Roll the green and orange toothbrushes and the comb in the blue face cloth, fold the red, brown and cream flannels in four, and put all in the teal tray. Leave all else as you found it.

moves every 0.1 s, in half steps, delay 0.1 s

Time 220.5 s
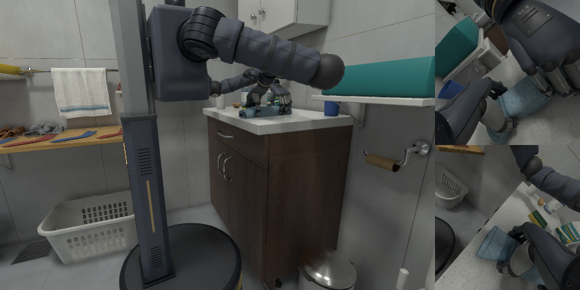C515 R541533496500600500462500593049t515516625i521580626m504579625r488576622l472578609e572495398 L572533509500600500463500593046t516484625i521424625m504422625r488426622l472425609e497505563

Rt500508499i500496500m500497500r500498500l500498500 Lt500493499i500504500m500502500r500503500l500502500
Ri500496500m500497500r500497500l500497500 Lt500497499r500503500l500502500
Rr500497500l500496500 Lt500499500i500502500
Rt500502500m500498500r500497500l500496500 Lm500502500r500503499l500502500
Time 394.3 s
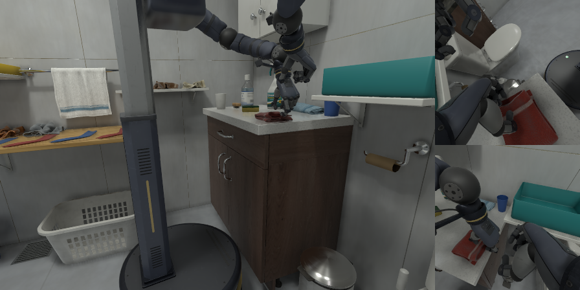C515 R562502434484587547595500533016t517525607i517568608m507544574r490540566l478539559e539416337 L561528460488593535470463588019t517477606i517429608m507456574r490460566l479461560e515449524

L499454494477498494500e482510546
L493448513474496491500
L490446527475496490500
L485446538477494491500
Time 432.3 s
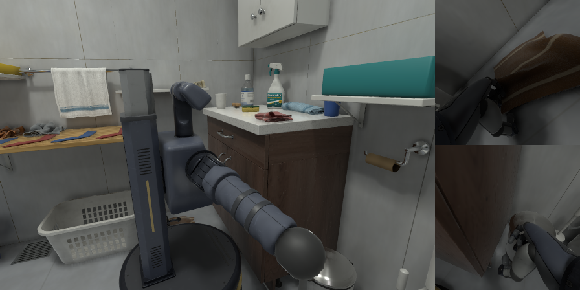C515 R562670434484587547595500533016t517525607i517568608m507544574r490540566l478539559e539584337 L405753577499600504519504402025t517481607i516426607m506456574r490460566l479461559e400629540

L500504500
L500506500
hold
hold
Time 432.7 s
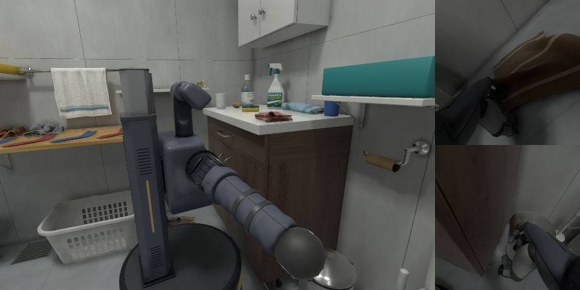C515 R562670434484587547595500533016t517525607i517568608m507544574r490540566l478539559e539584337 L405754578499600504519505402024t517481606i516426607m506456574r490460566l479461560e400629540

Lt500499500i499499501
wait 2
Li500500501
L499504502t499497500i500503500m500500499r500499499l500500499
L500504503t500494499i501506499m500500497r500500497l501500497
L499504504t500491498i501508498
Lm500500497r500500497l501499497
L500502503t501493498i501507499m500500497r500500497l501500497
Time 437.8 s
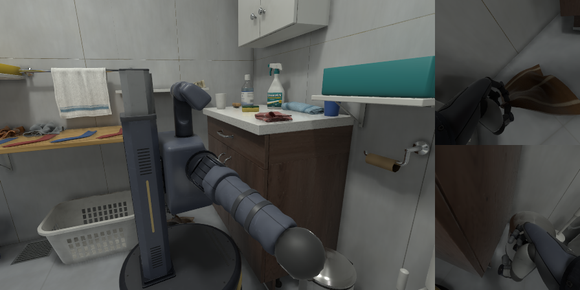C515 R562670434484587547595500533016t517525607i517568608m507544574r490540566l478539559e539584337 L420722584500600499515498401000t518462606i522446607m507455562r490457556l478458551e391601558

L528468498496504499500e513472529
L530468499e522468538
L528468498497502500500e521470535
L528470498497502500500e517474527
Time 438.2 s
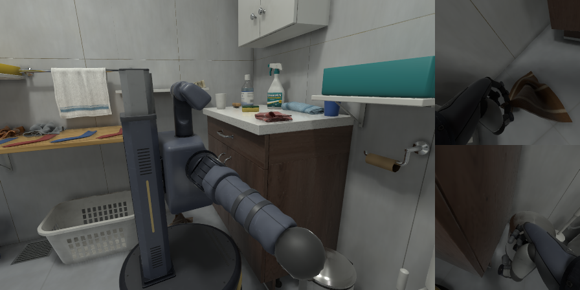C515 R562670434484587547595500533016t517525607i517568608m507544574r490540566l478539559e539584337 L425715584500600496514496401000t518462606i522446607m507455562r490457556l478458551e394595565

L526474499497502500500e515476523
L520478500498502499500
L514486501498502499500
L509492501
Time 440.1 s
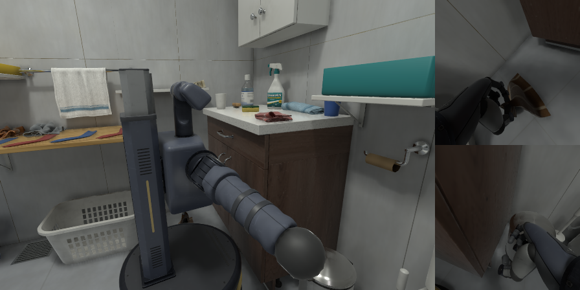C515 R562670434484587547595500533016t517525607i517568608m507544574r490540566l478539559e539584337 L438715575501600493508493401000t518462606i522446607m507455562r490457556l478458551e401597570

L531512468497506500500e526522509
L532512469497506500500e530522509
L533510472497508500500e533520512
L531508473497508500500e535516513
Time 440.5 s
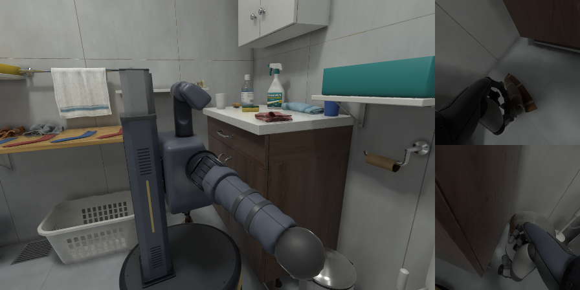C515 R562670434484587547595500533016t517525607i517568608m507544574r490540566l478539559e539584337 L445717568500600492503492400000t518462606i522446607m507455562r490457556l478458551e408602572

L530506475496508499500e536510516
L528504481496510499500e537506517
L525500486497510500500e537502517
L521498491497508500500i499507496e537500517
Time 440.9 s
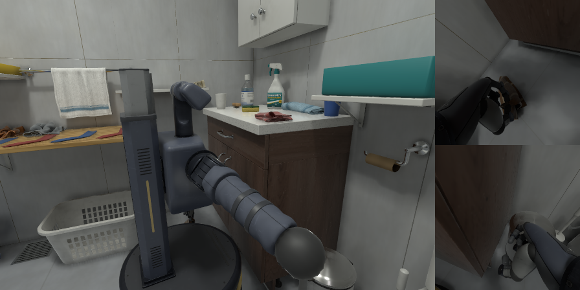C515 R562670434484587547595500533016t517525607i517568608m507544574r490540566l478539559e539584337 L451718563499599489496489401000t518462606i522446607m507455562r490457556l478458551e416604576

L518496496497508500500e536494519
L514496501497508500500e533490519
L512494504497508500500e530488517
L508494506497508500500e526484516
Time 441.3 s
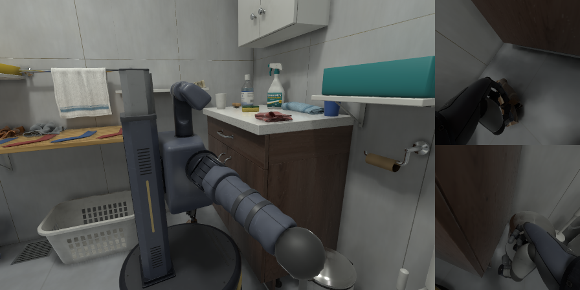C515 R562670434484587547595500533016t517525607i517568608m507544574r490540566l478539559e539584337 L454717563499599488490487401000t517462606i520446607m507455562r490457556l478458551e423602580

L506492509498506499500e522484514
L505492511498506499500e519486511
L503492510e515484511
L502494511499504502500e511486508
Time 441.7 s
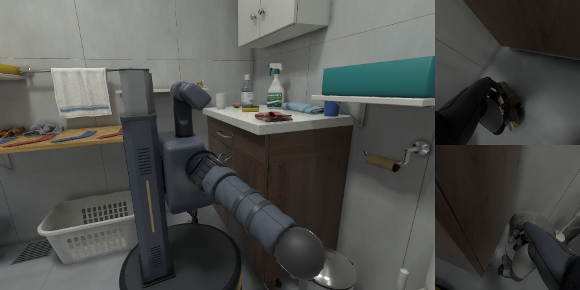C515 R562670434484587547595500533016t517525607i517568608m507544574r490540566l478539559e539584337 L455716566498599487486487402000t517462606i520446607m507455562r490457556l478458551e427599583

L501494508e510488507
L500496507e508492506
L501496506500502500500e505494504
Le502496501
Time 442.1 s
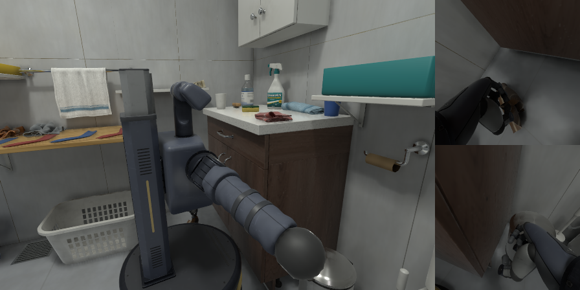C515 R562670434484587547595500533016t517525607i517568608m507544574r490540566l478539559e539584337 L455715567498599486485486402000t518462606i520446607m507455562r490457556l478458551e429597584

hold
hold
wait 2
R500498500 L500498500
R500494500 L500494500
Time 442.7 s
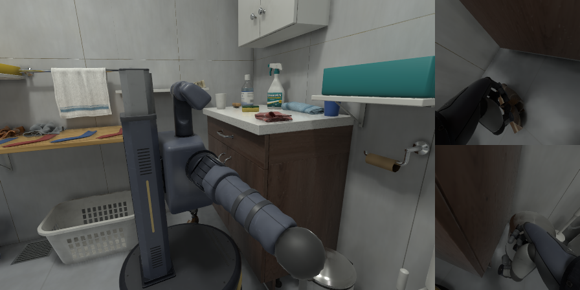C515 R562670434484587547595500533016t517525607i517568608m507544574r490540566l478539559e539584337 L455714567498599486484486402000t518462606i520446607m507455562r490457556l478458551e429596584

R500488500e500488500 L500488500e502488501
R500482500e502480501 L499482502e503480500
R500476500e502474501 L499476502e503474500
R500470500e500470500 L500470500e500470500
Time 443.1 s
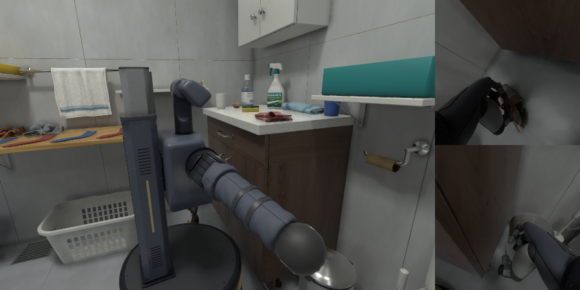C515 R561666434484587547595500533016t517525607i517568608m507544574r490540566l478539559e539580337 L455711567498599486484486402000t518462606i520446607m507455562r490457556l478458551e429592584

R500462500e500464500 L503464500e500464500
R500456500e498458499 L500458500e497458500
R500452500e498456499 L500452500e497452500
R500448500e497452498 L500446500e496448502
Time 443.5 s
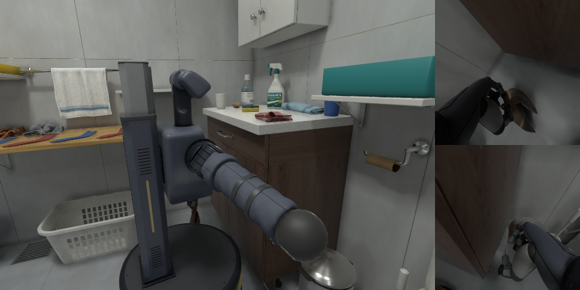C515 R562655434484587547595500533016t517525607i517568608m507544574r490540566l478539559e539571337 L455700567498599486484486402000t518462606i520446607m507455562r490457556l478458551e429583584

R500452500e498454499 L500450500e497452500
R500456500e500456500 L500456500e500456500
R500458500e500456500 L500456500e500456500
R500458500e500456500 L500458500e500456500
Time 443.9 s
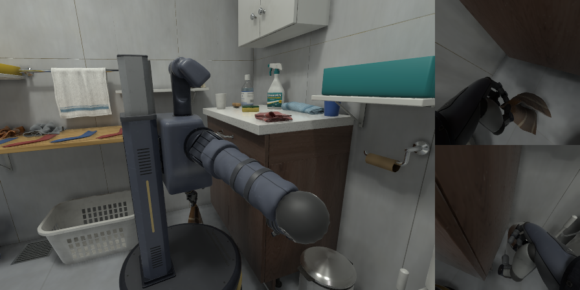C515 R562646434484587547595500533016t517525607i517568608m507544574r490540566l478539559e538561337 L455691567498599486484486402000t518462606i520446607m507455562r490457556l478458551e428573584

R500456500e500454500 L500456500e500456500
R500454500e500454500 L500456500e500454500
R500456500e500454500 L500456500e500454500
R500456500e500456500 L500456500e500456500
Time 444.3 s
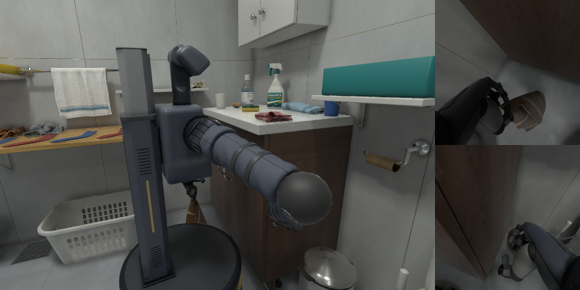C515 R561636434484587547595500533016t517525607i517568608m507544574r490540566l478539559e538551337 L455681567498599486484486402000t518462606i520446607m507455562r490457556l478458551e428563584

R500456500e500456500 L500454500e500454500
R498456499e500454500 L500454500e499454502
R500458500e500456500 L500458500e500458500
R502456501e500458500 L500458500e500456500
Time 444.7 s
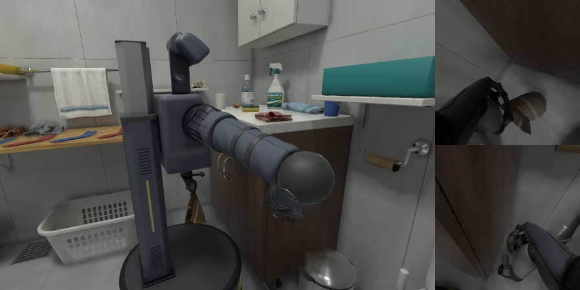C515 R562625434484587547595500533016t517525607i517568608m507544574r490540566l478539559e538541337 L455670567498599486484486402000t518462606i520446607m507455562r490457556l478458551e428553584

R500454500e498454499 L500454500e500454500
R498456499e500456500 L500456500e502456501
R500460500e500460500 L500460500e500460500
R502458501e500460500 L500458500e498458499
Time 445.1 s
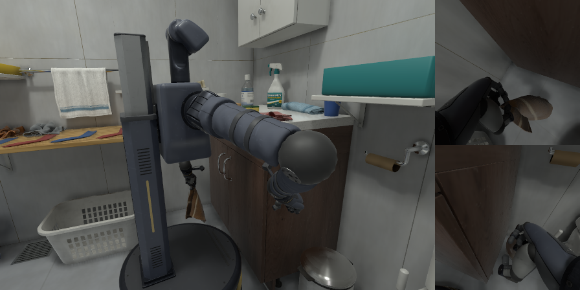C515 R562615434484587547595500533016t517525607i517568608m507544574r490540566l478539559e538531337 L455660567498599486484486402000t518462606i520446607m507455562r490457556l478458551e428544584

R500458500e500458500 L498458499e500458500
R498458499e500456500 L500458500e500458500
R500456500e500456500 L500456500e500456500
R500454500e500456500 L500454500e499454502
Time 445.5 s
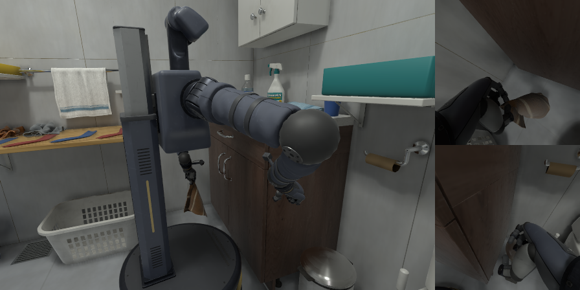C515 R562607434484587547595500533016t517525607i517568608m507544574r490540566l478539559e538522337 L455652567498599486484486402000t518462606i520446607m507455562r490457556l478458551e428534584

R500462500e500460500 L500462500e502460501
R500462500e500462500 L500462500e500462500
R500462500e500462500 L500462500e500462500
R500462500e500460500 L500460500e500460500
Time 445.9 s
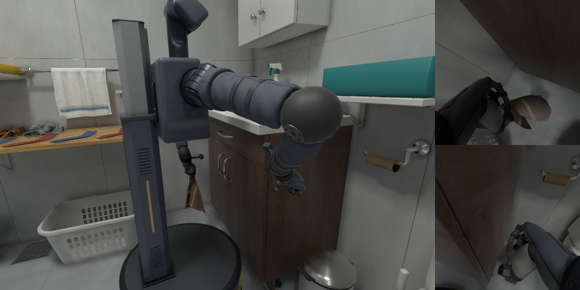C515 R561597434484587547595500533016t517525607i517568608m507544574r490540566l478539559e538513337 L455642567498599486484486402000t518462606i520446607m507455562r490457556l478458551e428525584

R500458500e500458500 L500456500e500456500
R500456500e500456500 L500458500e500458500
R500458500e500458500 L500458500e500458500
R500458500e500458500 L500458500e500458500
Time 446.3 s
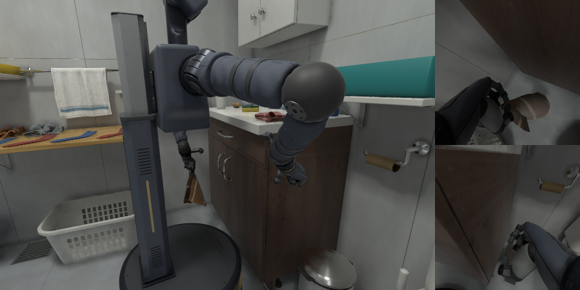C515 R561588434484587547595500533016t517525607i517568608m507544574r490540566l478539559e538504337 L455633567498599486484486402000t518462606i520446607m507455562r490457556l478458551e428516584

R500456500e500456500 L500456500e500456500
R500458500e500456500 L500458500e500458500
R500458500e500458500 L500458500e500458500
R500458500e500458500 L500458500e500458500
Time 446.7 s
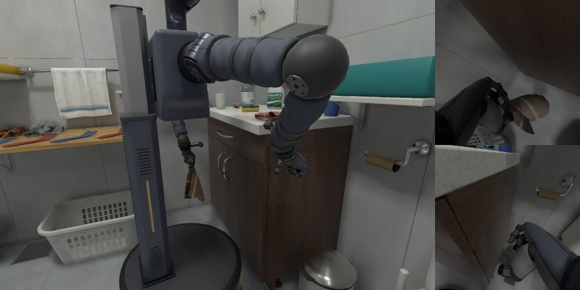C515 R561578434484587547595500533016t517525607i517568608m507544574r490540566l478539559e538494337 L455623567498599486484486402000t518462606i520446607m507455562r490457556l478458551e428507584

R500460500e500458500 L500460500e500460500
R500466500e502462501 L500466500e503464500
R500472500e503468502 L500472500e506470499
R500478500e502474501 L500478500e503476500
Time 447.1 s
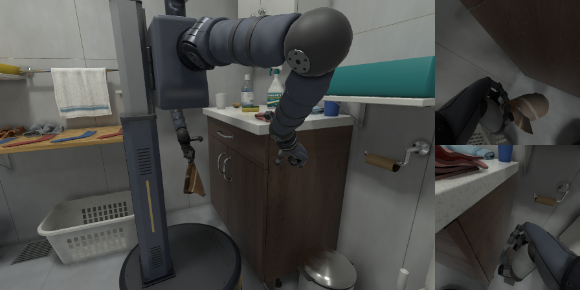C515 R561572434484587547595500533016t517525607i517568608m507544574r490540566l478539559e539486337 L455617567498599486484486402000t518462606i520446607m507455562r490457556l478458551e429499584

R500484500e500484500 L500484500e500484500
Re500492500 L500490500e500490500
R500496500
hold
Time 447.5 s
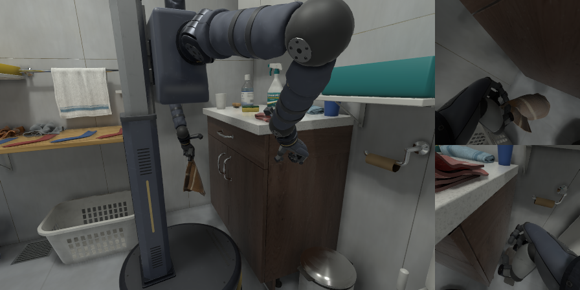C515 R561570434484587547595500533016t517525607i517568608m507544574r490540566l478539559e539484337 L455615567498599487484486402000t518462606i520446607m507455562r490457556l478458551e429496584

hold
hold
hold
hold
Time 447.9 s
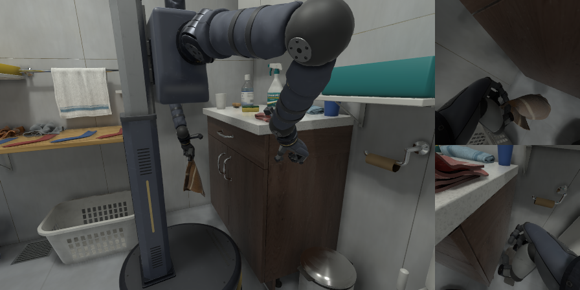C515 R561570434484587547595500533016t517525607i517568608m507544574r490540566l478539559e539484337 L455615567498599486484486402000t518462606i520446607m507455562r490457556l478458551e429496584

hold
hold
hold
hold
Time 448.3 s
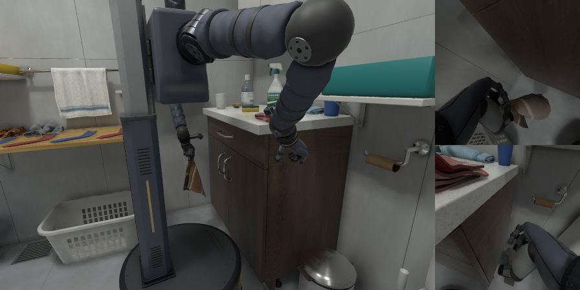C515 R561570434484587547595500533016t517525607i517568608m507544574r490540566l478539559e539484337 L455615567498599486484486402000t518462606i520446607m507455562r490457556l478458551e429496584

hold
hold
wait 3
R500494500 L500496500
R500486500e500488500 L500488500e500488500
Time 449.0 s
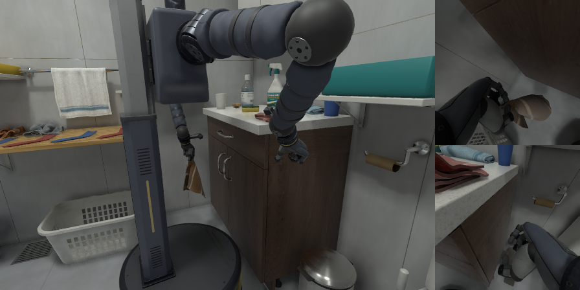C515 R561570434484587547595500533016t517525607i517568608m507544574r490540566l478539559e539484337 L455615567498599486484486402000t518462606i520446607m507455562r490457556l478458551e429496584

R500478500e500478500 L500478500e500476500
R500472500e502468501 L500470500e500468500
R500464500e502462501 L500462500e500462500
R500454500e498456499 L500454500e499456502
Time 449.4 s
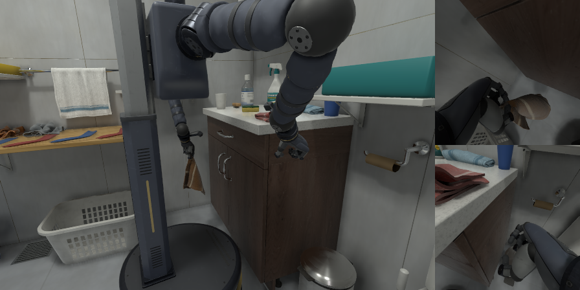C515 R562564434484587547595500533016t517525607i517568608m507544574r490540566l478539559e539477337 L455609567498599486484486402000t518462606i520446607m507455562r490457556l478458551e429490584

R500448500e495452496 L500448500e496450502
R500448500e497452498 L498448499e494450501
R498452499e498452499 L498452499e497452500
R498458499e500456500 L500456500e500456500
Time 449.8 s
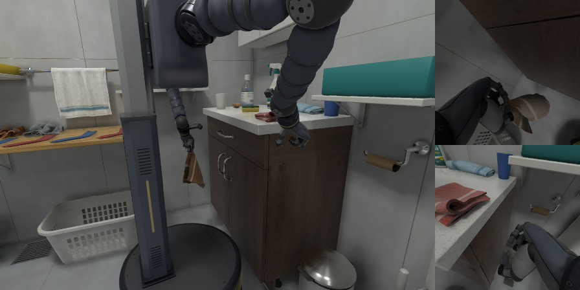C515 R561552434484587547595500533016t517525607i517568608m507544574r490540566l478539559e538467337 L455597567498599486484486402000t518462606i520446607m507455562r490457556l478458551e428479584

R500458500e500458500 L502458501e502458501
R502460501e500460500 L500462500e502460501
R502460501e500460500 L500460500e500460500
R500458500e500458500 L500458500e498458499
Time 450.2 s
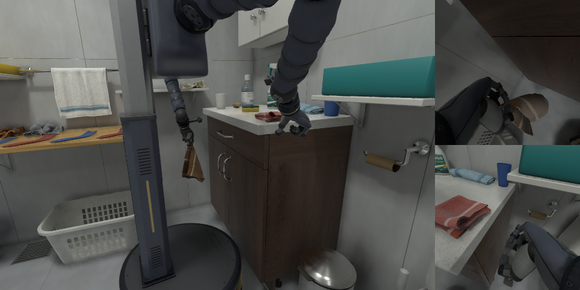C515 R562543434484587547595500533016t517525607i517568608m507544574r490540566l478539559e538457337 L455588567498599486484486402000t518462606i520446607m507455562r490457556l478458551e428470584

R498456499e500456500 L500456500e500456500
R498458499e500458500 L500458500e502458501
R500462500e500462500 L500462500e500462500
R502460501e500460500 L498460499e497460500
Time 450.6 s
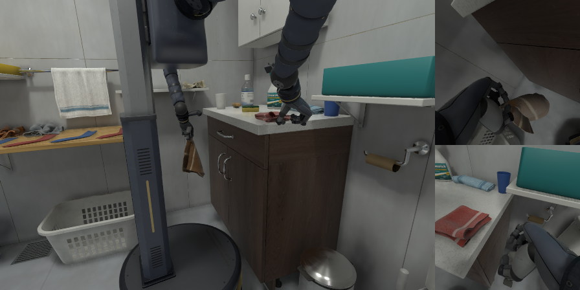C515 R561534434484587547595500533016t517525607i517568608m507544574r490540566l478539559e538448337 L455579567498599486484486402000t518462606i520446607m507455562r490457556l478458551e428461584

R500460500e500460500 L500460500e500458500
R500458500e500458500 L500458500e500458500
R500458500e500458500 L500458500e500458500
R500458500e500458500 L500458500e500458500
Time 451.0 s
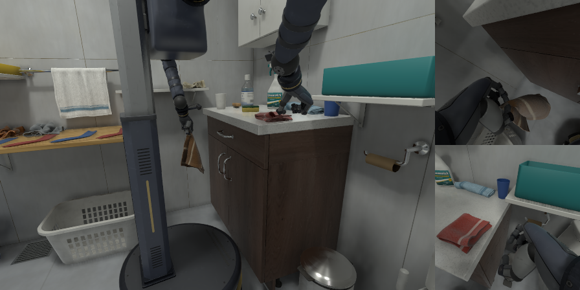C515 R562524434484587547595500533016t517525607i517568608m507544574r490540566l478539559e538439337 L455569567498599486484486402000t518462606i520446607m507455562r490457556l478458551e428451584

R500460500e500458500 L500460500e502458501
R500460500e500458500 L500458500e500458500
R500456500e500456500 L500454500e499456502
R500460500e500460500 L500458500e500460500
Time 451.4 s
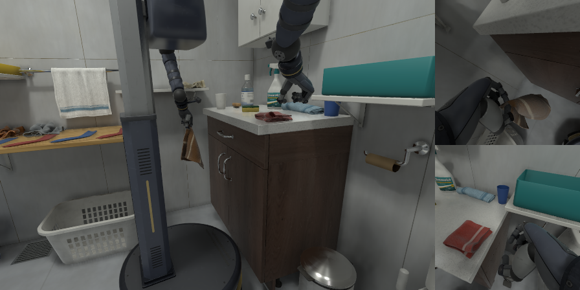C515 R562516434484587547595500533016t517525607i517568608m507544574r490540566l478539559e538430337 L455561567498599486484486402000t518462606i520446607m507455562r490457556l478458551e428442584

R500462500e500460500 L500462500e500462500
R498460499e500460500 L498462499e500460500
R500460500e500460500 L500462500e500462500
R500466500e502464501 L500466500e503464500
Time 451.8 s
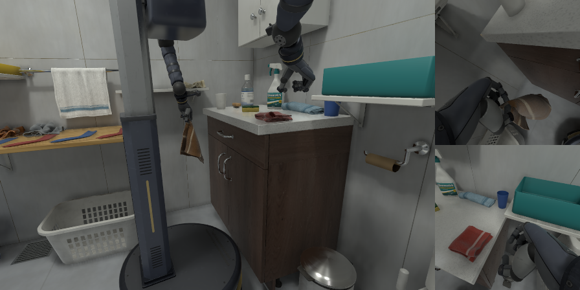C515 R561507434484587547595500533016t517525607i517568608m507544574r490540566l478539559e538421337 L455552567498599486484486402000t518462606i520446607m507455562r490457556l478458551e428433584

R500474500e502468504 L500474500e507472497
R500484500e503480502 L500482500e504482498
R500492500 L500492500
hold
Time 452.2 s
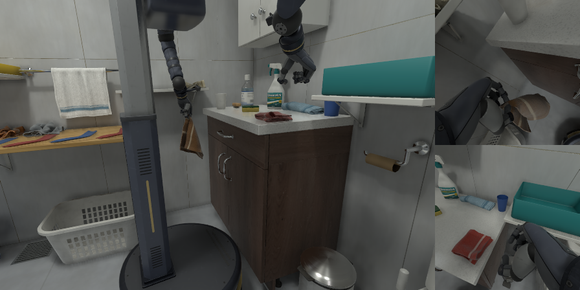C515 R561503434484587547595500533016t517525607i517568608m507544574r490540566l478539559e539417337 L455547567498599486484486402000t518462606i520446607m507455562r490457556l478458551e429429584

R500498500
hold
hold
hold
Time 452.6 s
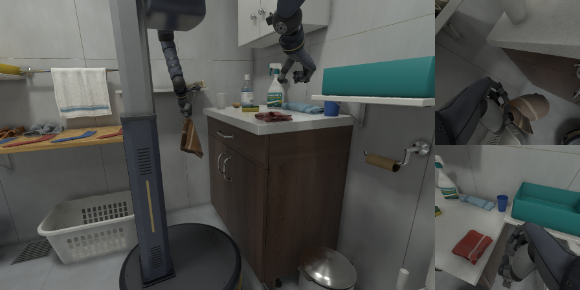C515 R562502434484587547595500533016t517525607i517568608m507544574r490540566l478539559e539417337 L455547567498599486484486402000t518462606i520446607m507455562r490457556l478458551e429429584

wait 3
L500494500
L503486500498502499500
L504472501497506500500
L505460504497508500500
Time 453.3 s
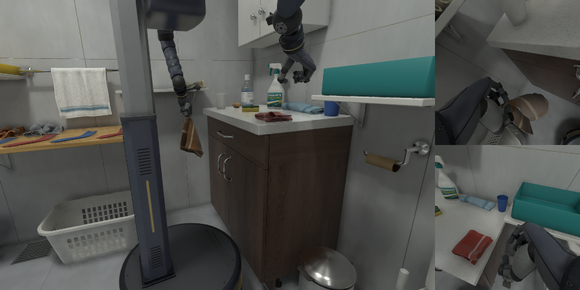C515 R562502434484587547595500533016t517525607i517568608m507544574r490540566l478539559e539416337 L456545567498599486483486403000t518462606i520446607m507455562r490457556l478458551e427426584

L508446503497510500500
L510434503497512500500
L512426504497514500500
L514420505497514500500
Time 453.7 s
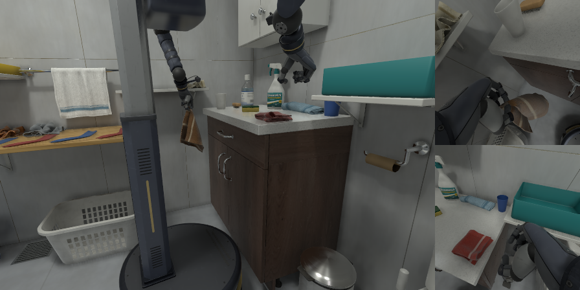C515 R562502434484587547595500533016t517525607i517568608m507544574r490540566l478539559e539416337 L457532568496599484475484405000t518462606i520446607m507455562r490457556l478458551e420414585

L511418505494516501500
L513416507494516501500
L511416505494516501500
L511418505494514501500
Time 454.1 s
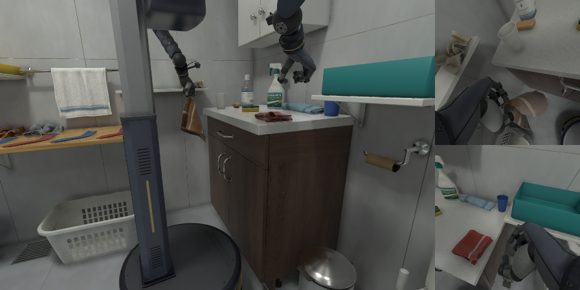C515 R562502434484587547595500533016t517525607i517568608m507544574r490540566l478539559e539416337 L460514569493598482464480409000t518462606i520446607m507455562r490457556l478458551e410398581

L510418507493514500500
L510418510493514500500e455432460
L509418511493514500500
L509418511490514500500
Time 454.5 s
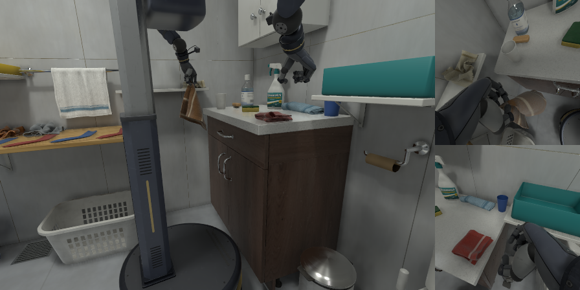C515 R562502434484587547595500533016t517525607i517568608m507544574r490540566l478539559e539416337 L462496571490597478455476414000t518462606i520446607m507455562r490457556l478458551e401383572

L507418510490514500500
L509418511492514501500
L509418511492514501500
L510418510490514500500
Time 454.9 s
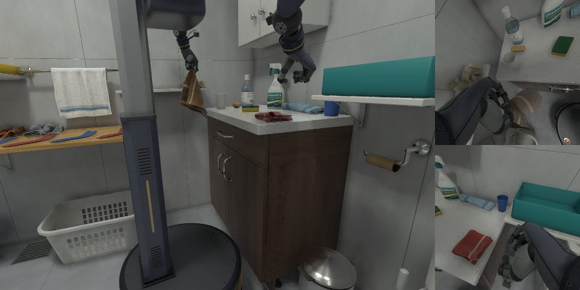C515 R561502434484587547595500533016t517525607i517568608m507544574r490540566l478539559e539416337 L464477573487595473446470421000t518462606i520446606m507455562r490457556l478458551e401364563

L514420508491514499500
L521422508492514497500e517438456
L533426506494516498500e482486470
L540432502492520497500
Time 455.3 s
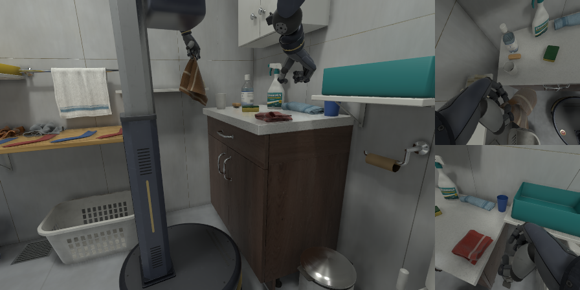C515 R562502434484587547595500533016t517525607i517568608m507544574r490540566l478539559e539416337 L468460575485594470438467429000t518462606i520446606m507455562r490457556l478458551e404351555

L547438499492520497500
L554444497495520496500
L564456490495518496500
L571468484495514496500
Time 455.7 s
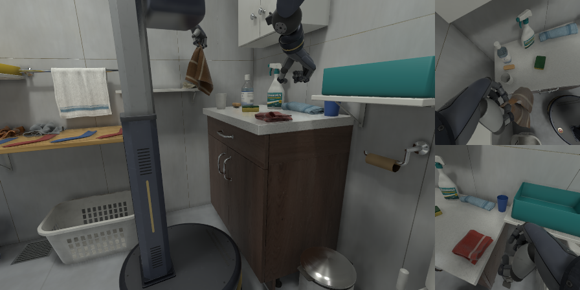C515 R561502434484587547595500533016t517525607i517568608m507544574r490540566l478539559e539416337 L481445574482593469426466442000t518462606i520446606m507455562r490457556l478458551e402355558

L574482479497510498500
L576490476497508498500
L577496472497508498500e558516549
L577498472497508498500e566514545
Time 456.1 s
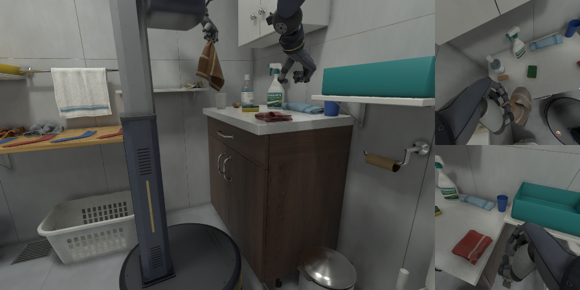C515 R562502434484587547595500533016t517525607i517568608m507544574r490540566l478539559e539416337 L495442570481593468422466448000t518462606i520446606m507455562r490457556l478458551e413359569

L578500467500506497500
L576500463501504496500
L574504459502504497500
L570506457504504498500
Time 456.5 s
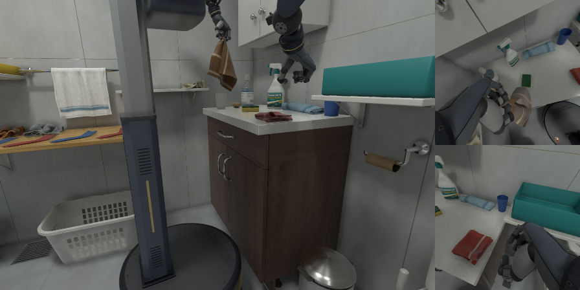C515 R562502434484587547595500533016t517525607i517568608m507544574r490540566l478539559e539416337 L512443563480593469419467452000t518462606i520446606m507455562r490457556l478458551e430359575

L570508454504504495500
L571508453504504495500
L568510450505502496500e591478487
L565510448505502496500e583496494
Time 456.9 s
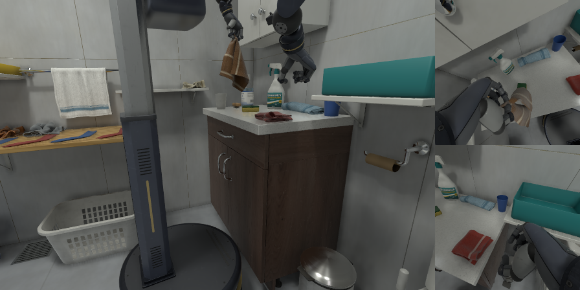C515 R562502434484587547595500533016t517525607i517568608m507544574r490540566l478539559e539416337 L530445551481594473417470453000t518462606i520446607m507455562r490457556l478458551e451352573

L558510443505500494500e575506495
L553510440506498492500e572510493
L546510439505498494500e568514495
L539510442506498495500e564520497
